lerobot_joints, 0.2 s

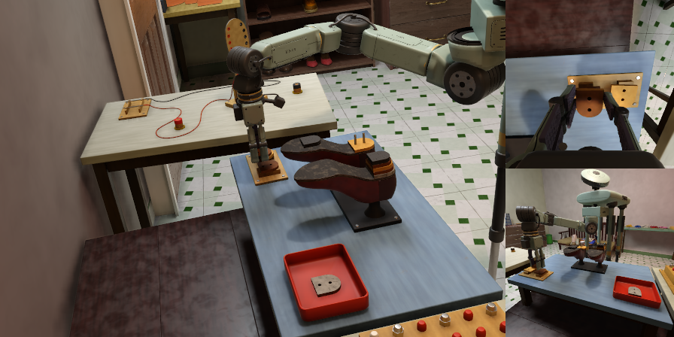R joints 39 102 -86 90 -78 94 -144, 771 67 78, 0 0 -100, 27 -96 0, 46. Torso joints 519. Base. Camera 474 1364 757, 21 -85 -48, -98 -16 -13
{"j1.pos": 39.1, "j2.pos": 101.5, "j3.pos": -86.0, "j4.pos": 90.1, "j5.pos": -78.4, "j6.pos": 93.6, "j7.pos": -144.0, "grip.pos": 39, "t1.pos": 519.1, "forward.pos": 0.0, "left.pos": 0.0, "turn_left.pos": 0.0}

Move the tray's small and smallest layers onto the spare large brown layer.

{"j1.pos": 39.6, "j2.pos": 101.5, "j3.pos": -86.0, "j4.pos": 90.2, "j5.pos": -78.5, "j6.pos": 93.7, "j7.pos": -144.5, "grip.pos": 31, "t1.pos": 519.1, "forward.pos": 0.1, "left.pos": -0.1, "turn_left.pos": 0.0}
